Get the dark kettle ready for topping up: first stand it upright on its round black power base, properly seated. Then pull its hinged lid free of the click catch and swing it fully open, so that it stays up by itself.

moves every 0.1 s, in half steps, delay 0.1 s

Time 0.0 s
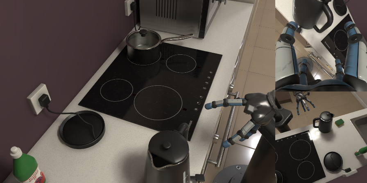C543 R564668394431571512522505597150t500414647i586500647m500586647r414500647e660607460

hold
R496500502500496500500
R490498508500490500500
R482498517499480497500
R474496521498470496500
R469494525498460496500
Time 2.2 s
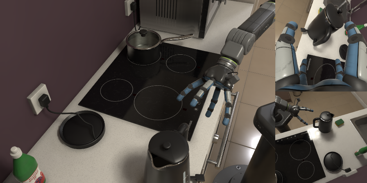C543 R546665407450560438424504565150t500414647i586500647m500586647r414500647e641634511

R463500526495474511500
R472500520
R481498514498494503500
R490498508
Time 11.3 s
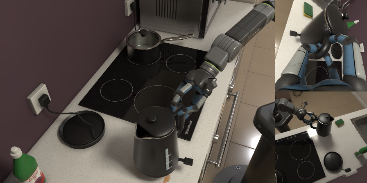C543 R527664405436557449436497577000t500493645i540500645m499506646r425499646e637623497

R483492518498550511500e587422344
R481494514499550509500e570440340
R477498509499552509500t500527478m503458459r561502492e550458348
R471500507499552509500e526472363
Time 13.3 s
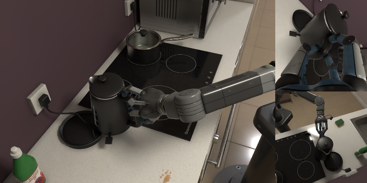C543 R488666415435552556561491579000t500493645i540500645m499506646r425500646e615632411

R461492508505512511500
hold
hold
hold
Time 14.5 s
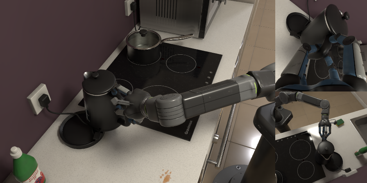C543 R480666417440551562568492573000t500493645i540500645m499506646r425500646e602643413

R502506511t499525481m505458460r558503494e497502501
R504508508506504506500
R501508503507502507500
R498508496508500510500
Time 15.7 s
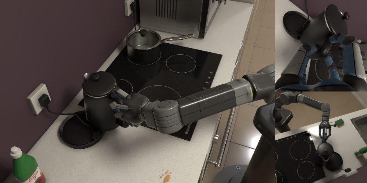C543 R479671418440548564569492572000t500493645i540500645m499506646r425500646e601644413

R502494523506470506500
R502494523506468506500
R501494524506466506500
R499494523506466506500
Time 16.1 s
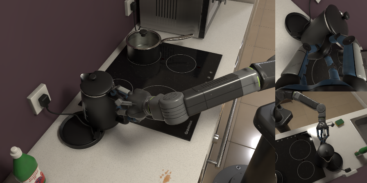C543 R479671422431548555558491581000t500493645i540500645m499506646r425501646e608634417

R498494525506466506500
R498494525504466505500
R498494525504466505500t499524482r556501494
R496494524504466505500
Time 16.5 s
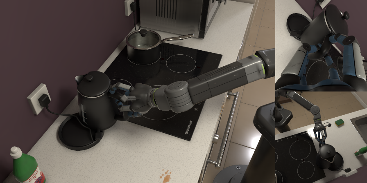C543 R478671425423547542543491590000t500493645i540500645m499506646r425501646e614626422

R492496523503466507500
R489496524503466507500t499524482
R490496522503468507500t499524482
R490496519503470507500t499524483r556504495
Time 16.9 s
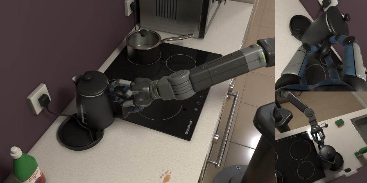C543 R477671429417548528527490596000t500493645i540502645m499506646r425499646e617622429

R490494515503474507500t499524483i453500476r556505495
R490496512502480508500t499524483r556506495
R492496509502486508500t499524482i453499475m507459460
Rt499524482r555507494e498498511
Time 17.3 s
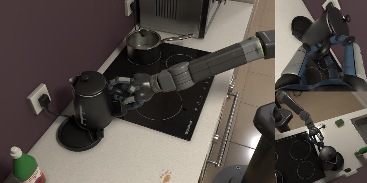C543 R476671431414548517514490599000t500493646i540503645m499506646r425498646e618619434

R494494501501494506500t499524482i452499475e497500505
Rt499524482r555507494e497502501
Rt499524482i452498475e499502494
Rt499524482r555508494e498502492
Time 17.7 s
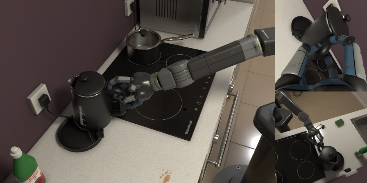C543 R476671432413547514511490599000t500493645i540502645m499506646r425499645e618619437

Rt499524482e501502491
Rt499524482
Rt499524482
Rt499524482
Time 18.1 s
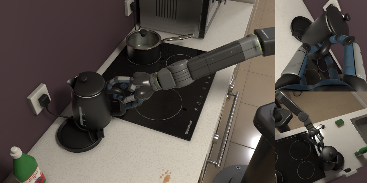C543 R475671432413547514511491599000t500493645i540501645m499506646r425500645e618619437

Rt499524483m507459461r555507495
R499496502t499524483i453499476
R493494510501502503500t499524483
R488492521497506498500t499524483
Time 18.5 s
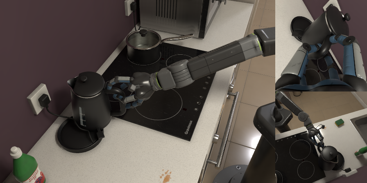C543 R475671432413547514511491599000t500493645i541501645m499506646r425500646e618619437

R483492532493508496500t498524483r554507495
R482492538488506497500t498524483
R484496539487504498500t498524483i452500475
R485498538486504500500t498523483m507459461
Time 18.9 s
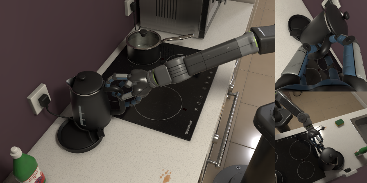C543 R474671435415551515514494599000t500493645i541500645m499506646r425500646e616620440

R487502530489504502500t498523483
R491506525t498523483
R496510521t498523484i453503476r554504495
R498510521501500506500t499523484i453505476r554501495
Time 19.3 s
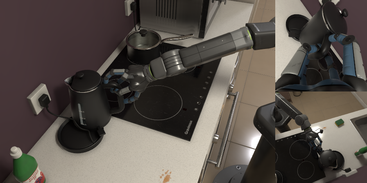C543 R472671440417554512516502599000t500493645i541497645m501506646r425504645e614620444

R502510526t499522484i452507476
R503508531t499522484r553499495
R504508534t499522484i452508476
R506506535t499522484m505458460r553500495
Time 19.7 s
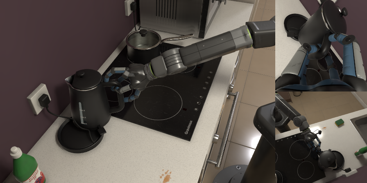C543 R473671443416553511515503599000t500494645i541497645m501507647r425503645e615619446

R508504534t499521485
R510502533t499521485i452508476
R510498525t499521485
R507490519t499521485i453504476
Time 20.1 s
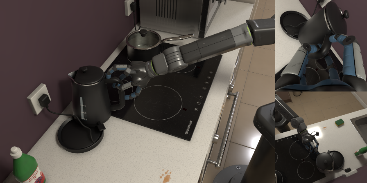C543 R474672448415552512515503599000t500494645i541501645m499507647r426498646e616619447

R504484515t499521485i453502476r552507495
R504478515t499521485i452501474m508458459
R504478519t499521486i452501475r551508496
R505478525t499521485m508457457e505496525
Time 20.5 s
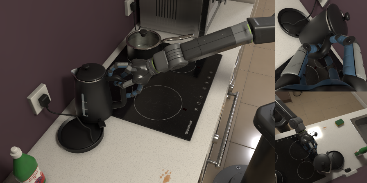C543 R475672450416554512516502599000t500493645i540502645m499507647r426499645e616618449

R505482525t499522485e505496525
R505484522t499522484e505496522
R503486514t499522484m507458459e506498509
Rt499522484e504498501
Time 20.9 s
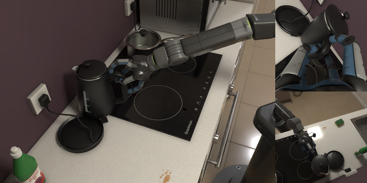C543 R476671454417555512516502599000t500493646i540501645m499506647r426502645e617618454

Rt499522484m507458458e503498495
Rt499522485i452503475m507457458r551501496e503498492
R501490503t499522484m507458458e504498491
Rt499522485i452504475e504498491
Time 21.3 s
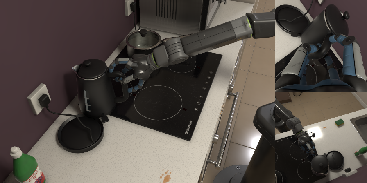C543 R476670454417555512516502599000t500493646i540500645m499506647r426503645e617618455

Rt499522485m508458459r551500496e504498491
Rt499522485e502498489
Rt499522484e502498489
Rt499522484e502498489
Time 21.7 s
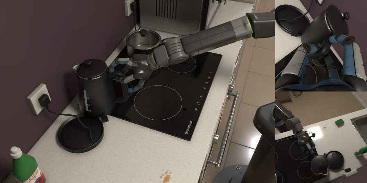C543 R476671455417555512516502599000t500493646i540501645m499506647r426501645e617618455

Rt499522485e502498489
R499488504499500509500t499522485
R498486503496498509500t499522485
R494486494t499522484r550501496
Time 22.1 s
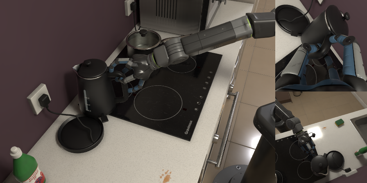C543 R476671454417555512516502599000t500493646i540501645m499506647r426501645e617618455

R489486481t499522484m508458458
R484488466499500509500t499522484
R481488456t499522484
R481486456t499522484
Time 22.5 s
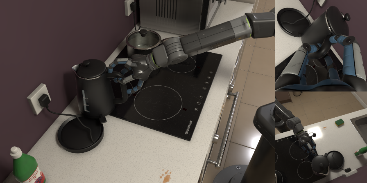C543 R475670452417555510515504599000t500492646i540502645m499506646r426501645e616618455

R483488460499500512500t499522484
R485484468t499522484m509458459
R488482475499502512500t499522484
R491480482t499522484i452502475m509458458
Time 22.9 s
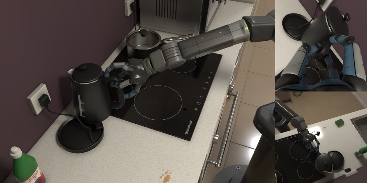C543 R472669446417554510515506599000t500492646i540502645m499506646r426500645e614620453

R492476487t499522484
R492472490t499522484i452501475m509458459
R492470490t499522484
R492470490t499523484m509458458
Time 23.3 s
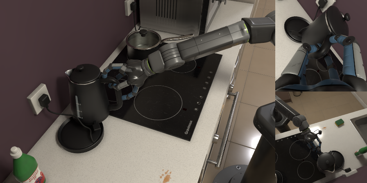C543 R471668443417554510516506599000t500492646i540502645m499506646r426500645e613620451

R492472487t499523484
R490474486t499523484m509459459
R488476485t499523484
R488478485501500510500t499523484m509458459
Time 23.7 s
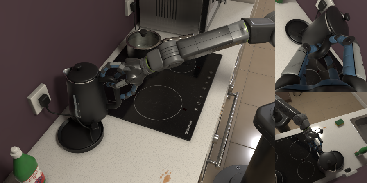C543 R470665441417554510516506599000t500492646i540501646m499506646r426501645e612621451

R487480484t499523484
R487482484t499523484
R488486485t499523484
R491486489t499523484
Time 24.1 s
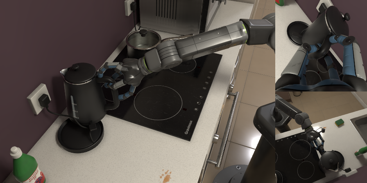C543 R468663438417555510516506599000t500492646i540501646m499506646r426502645e610622450

R493488493t499523484m510458459r550499497
Rt499523484
Rt499523484
Rt499523483
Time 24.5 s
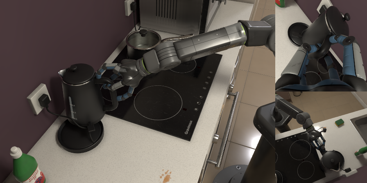C543 R467663437417555510516506599000t500492646i540501646m499506646r426502645e608623450

Rt499523483m510459459r550499496
Rt499523483
Rt498523483
Rt498523483
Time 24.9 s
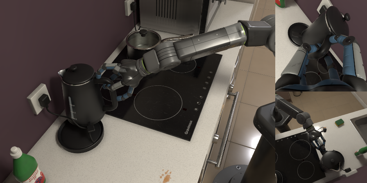C543 R467663437417555510516506599000t500492646i540501646m499506646r426501645e608623450

Rt498523483
R501492503t498523483i452501474r550498496
R504492512502500511500t498523484r550498497
R509494523502498511500t498523484
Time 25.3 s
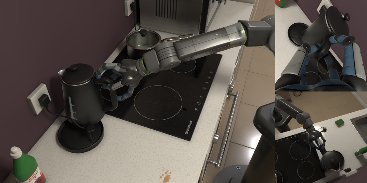C543 R467663437417554510516506599000t500492646i540501646m499506646r426501645e608623450

R516494534t498524484
R518498541502496511500t498524484
R517506543502494511500t498524484i452500475
R517510540501494510500t498524483r549500497
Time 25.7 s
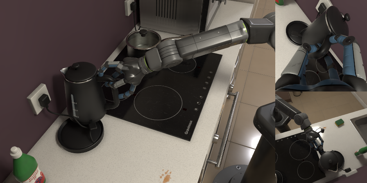C543 R469663441416554509515505599000t500492646i540502645m499506646r426500645e611621452

R512518532501494510500t498524483m511459460
R509522523502494508500t498524483
R504522512t498524483i452499474r549501497
R499520504t498524483
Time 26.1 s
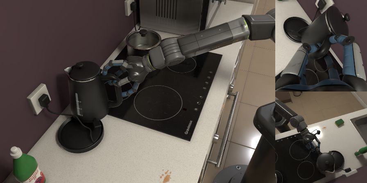C543 R471667446415553507511505599000t500492646i540501646m499506646r426499645e614620455

R496512495t498524483
R493504488t498524483
R491498485500498507500t498524483
R490494486500496507500t498524483
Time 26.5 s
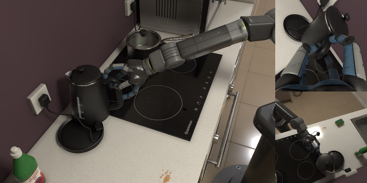C543 R471671445416553506510505599000t500492646i540501646m499506646r426500645e613620455

R489494488499492509500t498524483
R486494488501488510500t498524483
R486496488502484508500t498524482
R484496492502482508500t498524482i452499474
